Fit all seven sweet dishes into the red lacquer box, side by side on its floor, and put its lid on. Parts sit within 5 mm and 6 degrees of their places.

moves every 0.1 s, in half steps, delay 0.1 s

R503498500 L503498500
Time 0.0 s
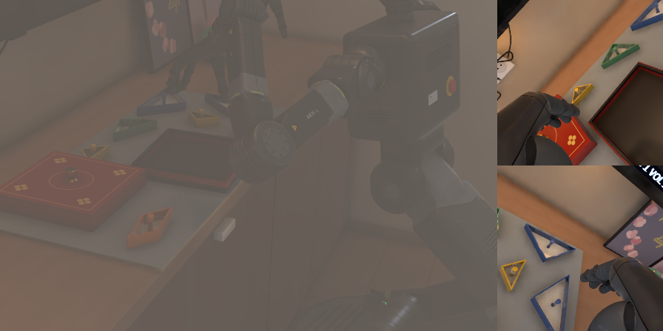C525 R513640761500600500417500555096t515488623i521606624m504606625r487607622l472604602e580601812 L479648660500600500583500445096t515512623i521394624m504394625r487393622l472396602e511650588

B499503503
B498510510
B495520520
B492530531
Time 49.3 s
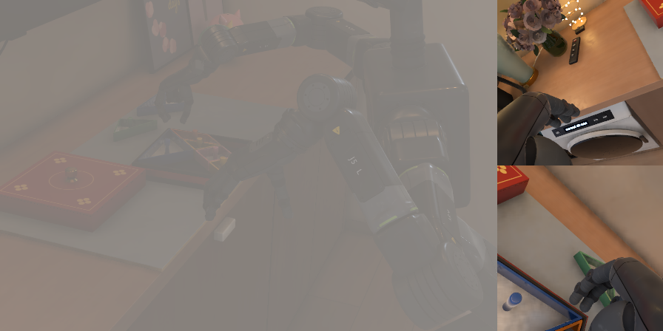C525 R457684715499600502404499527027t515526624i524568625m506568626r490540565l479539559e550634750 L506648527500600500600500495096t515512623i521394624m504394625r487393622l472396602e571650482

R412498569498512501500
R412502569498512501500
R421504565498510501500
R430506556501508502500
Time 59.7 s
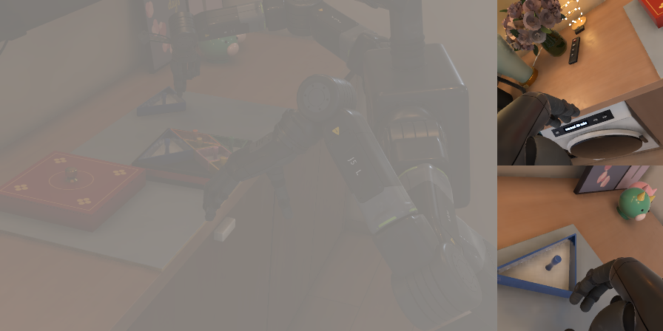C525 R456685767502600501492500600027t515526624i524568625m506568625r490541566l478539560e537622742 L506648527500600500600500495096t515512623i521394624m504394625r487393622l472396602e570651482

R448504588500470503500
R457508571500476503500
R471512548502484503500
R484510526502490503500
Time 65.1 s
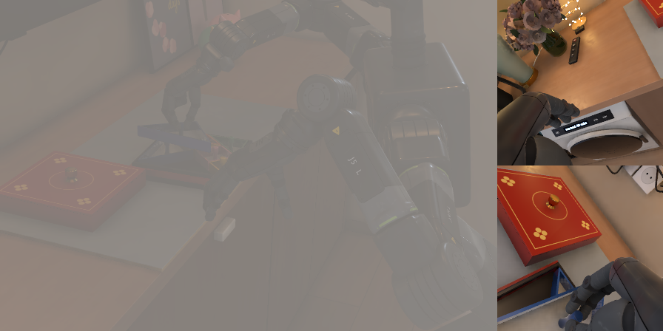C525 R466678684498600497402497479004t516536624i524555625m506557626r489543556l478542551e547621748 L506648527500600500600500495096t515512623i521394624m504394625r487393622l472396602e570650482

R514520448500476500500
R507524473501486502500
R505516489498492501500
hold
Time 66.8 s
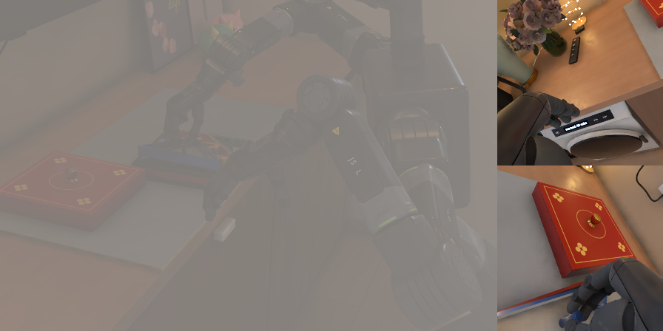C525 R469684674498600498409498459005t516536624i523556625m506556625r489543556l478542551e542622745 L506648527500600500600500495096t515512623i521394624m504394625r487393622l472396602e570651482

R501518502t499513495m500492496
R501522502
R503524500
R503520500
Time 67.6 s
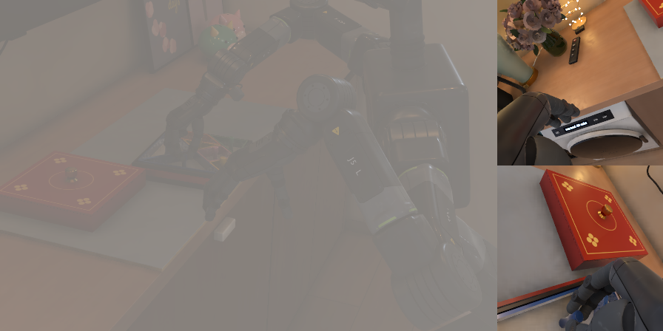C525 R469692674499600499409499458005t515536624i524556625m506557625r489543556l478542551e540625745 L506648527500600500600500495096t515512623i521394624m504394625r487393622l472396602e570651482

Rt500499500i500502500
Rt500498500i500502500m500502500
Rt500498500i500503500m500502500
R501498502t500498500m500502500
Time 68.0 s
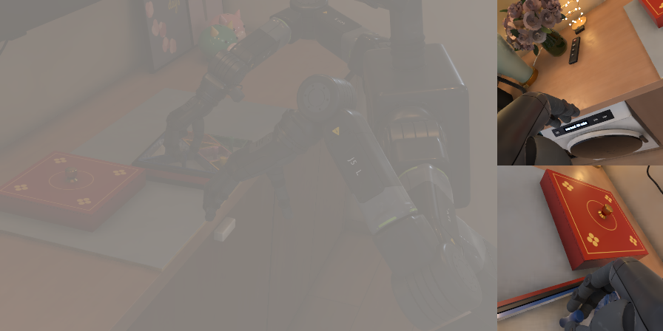C525 R469693674499600499409498458009t515534624i524558625m506559625r489543556l478542551e540625745 L506648527500600500600500495096t515512623i521394624m504394625r487393622l472396602e570651482

R500478500t500493500i500508500m500509500r500498502l500499501
R495458496500502500500t500487500i500513500m500516499r500498506l501497503
R467452482500510500500t500487500i500514500r500500505l501498504e472470478
R438460469500516500500m500508500r500500503l501499506e444466457
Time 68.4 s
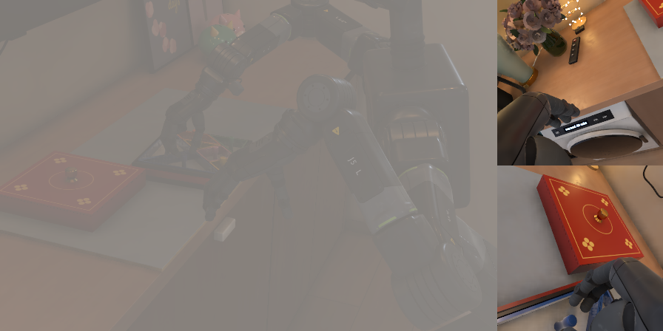C525 R466686673499600498408498461034t515523624i524571625m506573625r490541561l478540553e538622743 L506648527500600500600500495096t515512623i521394624m504394625r487393622l472396602e570651482

R417476457500520500500r500500502l501500505
R409492453502522499500r500500502
R407500451502522499500t500499500r500500502l500500502
R407498451501522502500r500500502
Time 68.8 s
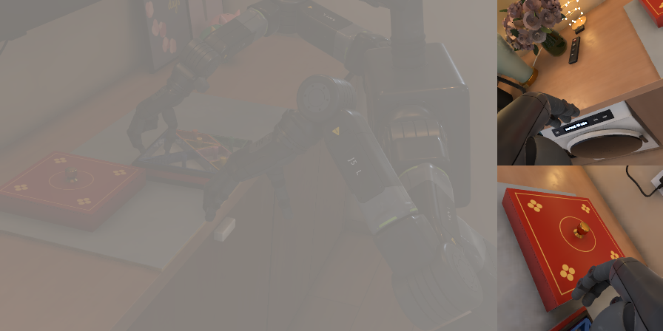C525 R450684664500600499404500473041t515519624i524575625m506576625r490541563l479540558e526619733 L506648527500600500600500495096t515512623i521394624m504394625r487393622l472396602e570650482

R407496451500522503500r500500502
R410498454501522502500
R406498452501522502500r500500501e439508399
R407498454501522502500r500499501e448508394
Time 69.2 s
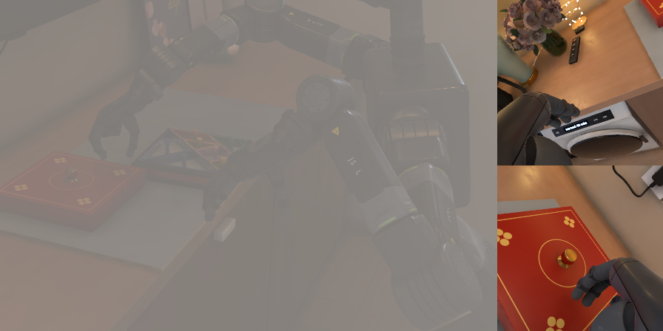C525 R430684654500600500401500489042t515519624i524575625m506576625r490541565l478540559e511620715 L506648527500600500600500495096t515512623i521394624m504394625r487393622l472396602e570650482

R415498458501520502500
R427496464501516502500
R450502475501512502500
R468502486500508503500
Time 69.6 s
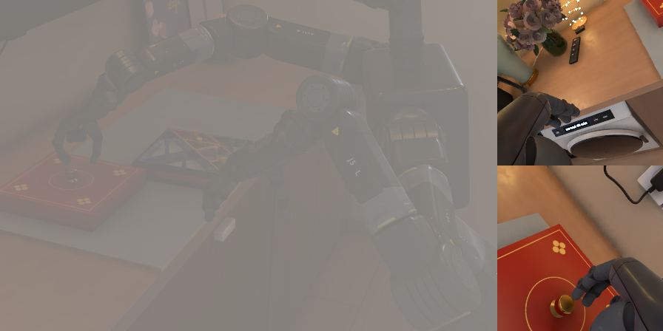C525 R413684645501600500400501502042t515519624i524575625m506576625r490540566l478540559e502623693 L506648527500600500600500495096t515512623i521394624m504394625r487393622l472396602e570650482

R485500496500504503500
R496500501
hold
hold
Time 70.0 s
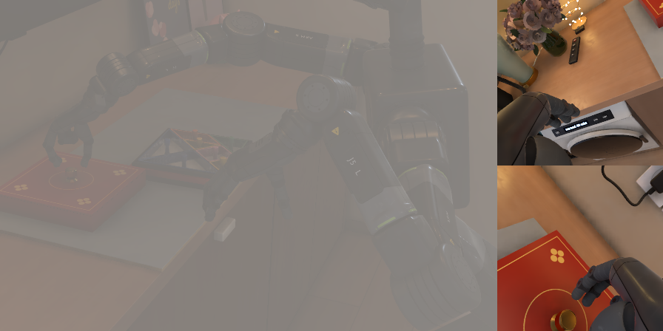C525 R410684643500600500400500505042t515519624i524575625m506576625r490540566l478540559e500625687 L506648527500600500600500495096t515512623i521394624m504394625r487393622l472396602e570650482

R503508500t500502500i500498500m501497500
R504520502t500503500i500499500m500499500
R502528503t500509499i500497500m500496499r500500498l501500499
R501528504t500501500i500501500m500499500r501500500l501499501
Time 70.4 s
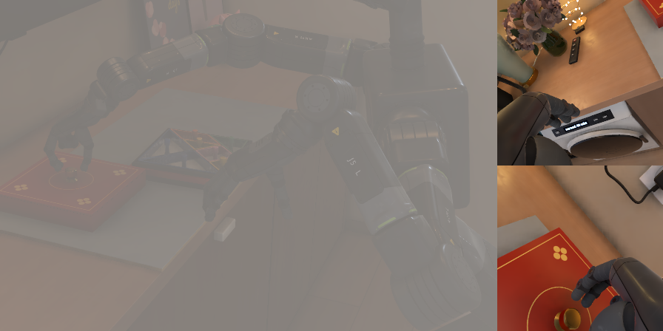C525 R410687643500600500400500505038t515521624i524574625m506574625r490540566l478540559e500626687 L506648527500600500600500495096t515512623i521394624m504394625r487393622l472396602e570650482

R501524502t500506499i500497500m500496499r500500499l501500500
R503518500t500497501i500500501m500500501r500500501l500500501
Ri500499500
hold
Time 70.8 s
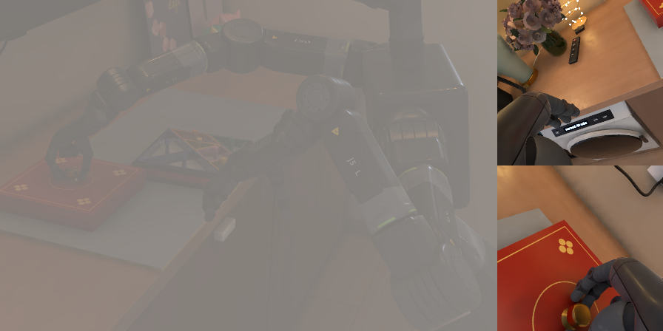C525 R410692643500600500400500505032t515524624i524572625m506572625r490540565l479539559e499629686 L506648527500600500600500495096t515512623i521394624m504394625r487393622l472396602e570650482

Rt500501500i500497500m500497500
Rt500505500i500496500m500494500
Ri500496500
Rt500505500i500495500m500495500
Rt500505500i500496500m500494500
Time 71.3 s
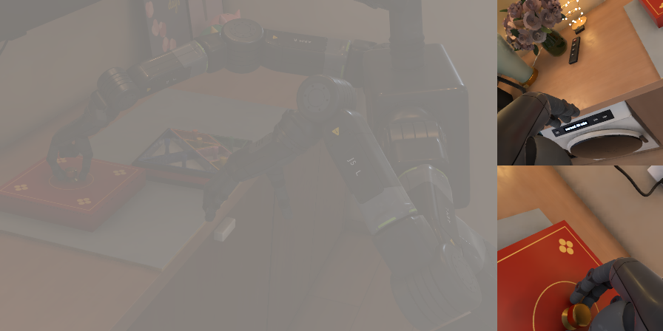C525 R410692643500600500400500505028t515525625i524569625m506567626r490540566l479539560e499629686 L506648527500600500600500495096t515512623i521394624m504394625r487393622l472396602e570650482

Rt500505500i500496500m500494500
Rt500506500i500495500m500494500
Rt500506499m500499499
Rt500502499i500499500m500498499
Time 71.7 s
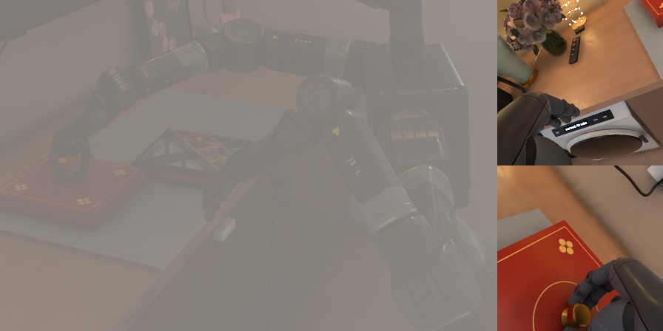C525 R410692643500600500400500505019t515529625i524564625m506562626r490540566l479539560e499629686 L506648527500600500600500495096t515512623i521394624m504394625r487393622l472396602e570650482

Rt500509498i499497499m500495498r500500499l500500499
Rt501516495i499494498m500491497r500500497l500500497
Rt502521493i499491497m500489495l501500497
R501496502r500500497
R501478502m499489495r500500497l501501498
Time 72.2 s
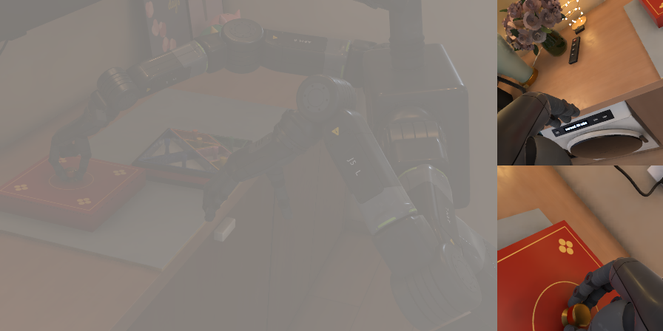C525 R410692644500600500400500505016t515531624i524562625m506561626r490540563l479539557e499629686 L506648527500600500600500495096t515512623i521394624m504394625r487393622l472396602e570650482

R504456502l501500498
R517430513i498492497r500500497l500500498
R536420526r500500497l500500498
R559432544
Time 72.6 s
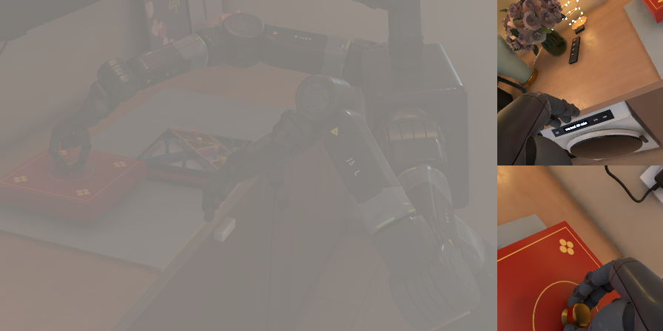C525 R411685644500600500400500505015t516532624i524562625m506561625r490540561l479540555e500625689 L506648527500600500600500495096t515512623i521394624m504394625r487393622l472396602e570651482

R576456556500498500500r500501498l500501498
R581474564500496500500
R584482565
R587488565500498500500r500501499l500501499
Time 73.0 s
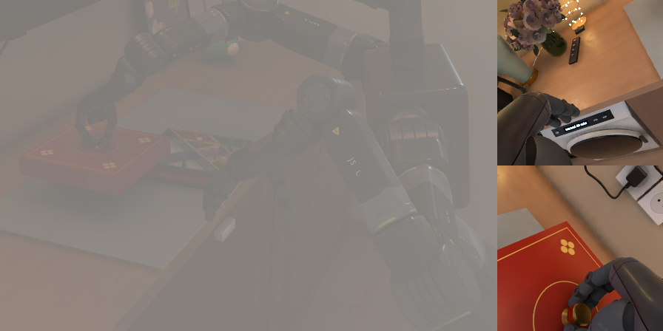C525 R425675655499600500400499503015t516532624i523562625m506561625r490541558l479541552e508615707 L506648527500600500600500495096t515512623i521394624m504394625r487393622l472396602e570651482

R589490564502498499500
R586492564502496499500e563492580
R587494565i499491497m500490496r499501499e570496575
R587496565500498500500e577502575
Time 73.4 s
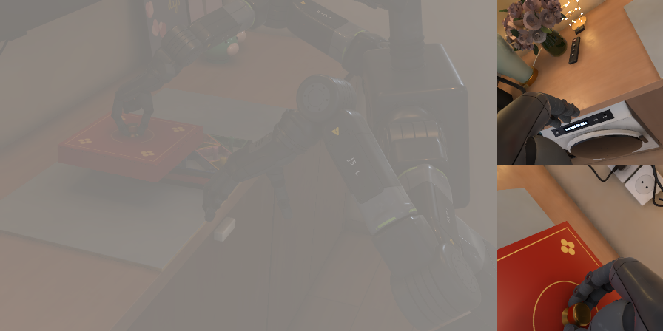C525 R443674668499600501400499502015t516532624i523562625m506561625r490541557l478541552e521613726 L506648527500600500600500495096t515512623i521394624m504394625r487393622l472396602e570651482

R587498565500498500500e582508572
R587500565500496500500
R585498562
R577504558502498499500
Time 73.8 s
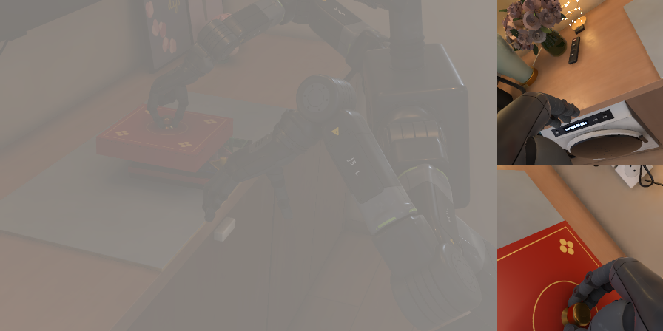C525 R461674681498600501400498500015t516532624i524562625m506561625r490542556l478542551e538615741 L506648527500600500600500495096t515512623i521394624m504394625r487393622l472396602e570651482

R564510547502498499500
R538522529
R514528509
R503520500
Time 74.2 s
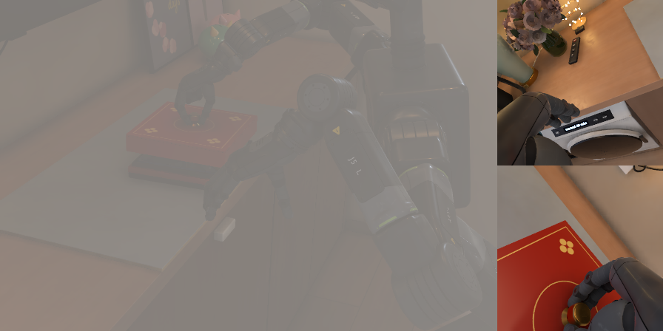C525 R474677691497600502400497498015t516532624i524562625m506561625r490542556l478542551e552621750 L506648527500600500600500495096t515512623i521394624m504394625r487393622l472396602e570651482

hold
hold
hold
R500498503500496500500
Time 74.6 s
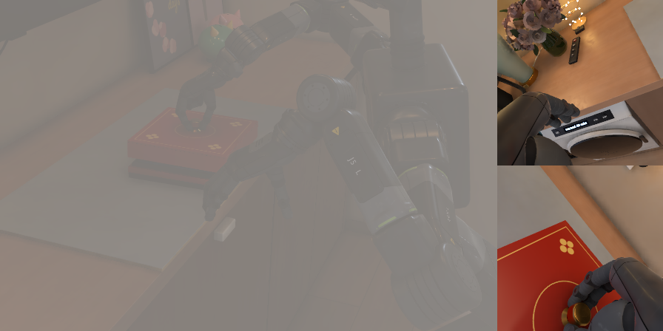C525 R474680691498600502400498498015t516532624i524562625m506561625r490542556l478542551e552622750 L506648527500600500600500495096t515512623i521394624m504394625r487393622l472396602e570651482

R498500504502494499500
R500504503
R500506500
R502508499t500518494r500501499l500500499
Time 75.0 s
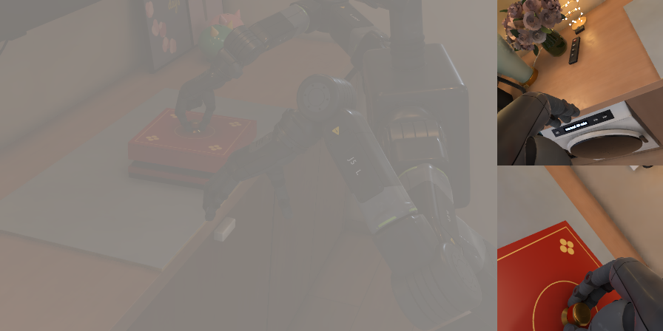C525 R474681692499600502400499496015t516532624i524562625m506561625r490542556l478542551e552622750 L506648527500600500600500495096t515512623i521394624m504394625r487393622l472396602e570651482

R502510499
R502512499
R500510500
R501508502
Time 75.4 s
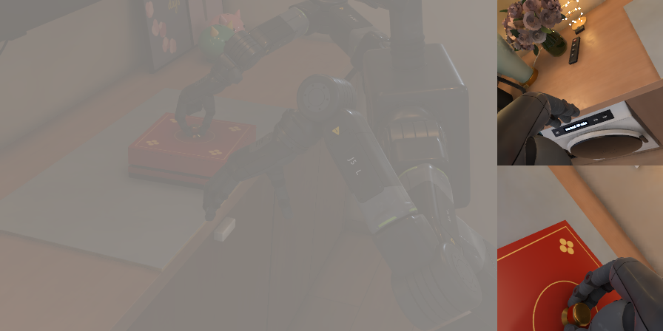C525 R474684691499600502400499496015t515532624i524562625m506561625r490543556l478542551e552623750 L506648527500600500600500495096t515512623i521394624m504394625r487393622l472396602e570651482

R501504502
hold
R502498499
hold
hold
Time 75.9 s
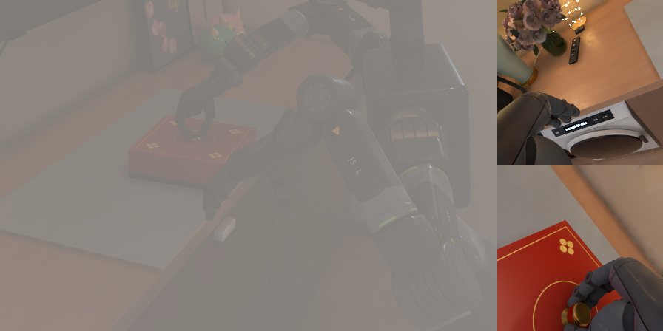C525 R473685691499600502400499496015t515532624i524562625m506561625r490543556l478542551e551624750 L506648527500600500600500495096t515512623i521394624m504394625r487393622l472396602e570651482

R501502502t500509497i499495498m500495498
R501504502t500499500i500499500m500499500
Ri500501500m500501500
Rt500498500i500502500m500502500
Rt500497500i500502500m500503500
R501500502t500499501i500500499m500500499
R501480502t500493501i500505500m500507500r500499501l500499501e505488496
R501456502t500486500i500511500m500512500r500499502e510480500
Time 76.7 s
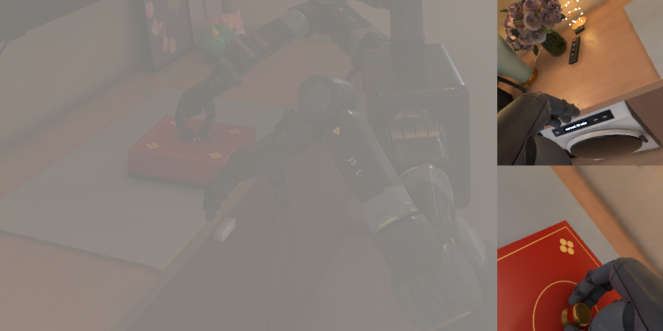C525 R473685691499600502400499496019t515530624i524564625m506563625r490543556l478542551e551624750 L506648527500600500600500495096t515512623i521394624m504394625r487393622l472396602e570651482

R505422506t500480499i500518500m500518500r500498506l500499504
R511408515t500488500i499512500m500512500r500499505l501499503
R519400533499502498500t500495500i499505500m500505500l501499506
R530414552t500501500r500498503
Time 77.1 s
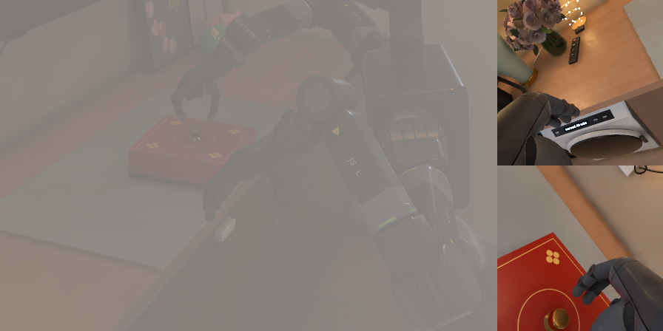C525 R474671693498600502400498496053t515512624i524581625m506580625r490541561l478540554e555620750 L506648527500600500600500495096t515512623i521394624m504394625r487393622l472396602e570651482

R541440574497502500500r500499503l501499504
R548468586r500499503l500500502
R548488586499502498500l501500501
R544496577r500501502
